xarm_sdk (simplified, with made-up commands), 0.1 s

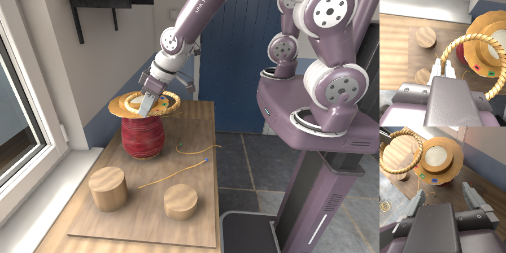R 506 -200 358, 44 50 -74, 74 -67 -1, 94. L 530 125 319, 45 -3 -89, -9 -100 -1, 13. Base. Camera 358 675 616, 5 -85 -53, -100 -8 2
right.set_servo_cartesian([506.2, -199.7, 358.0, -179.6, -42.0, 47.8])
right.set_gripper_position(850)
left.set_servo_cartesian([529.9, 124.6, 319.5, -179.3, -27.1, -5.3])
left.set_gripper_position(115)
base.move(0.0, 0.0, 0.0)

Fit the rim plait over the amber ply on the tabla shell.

right.set_servo_cartesian([506.3, -200.0, 357.9, -179.6, -42.0, 47.9])
left.set_servo_cartesian([568.8, 78.3, 317.5, -179.6, -27.4, -12.2])
left.set_gripper_position(4)
base.move(-0.1, 0.2, 0.0)
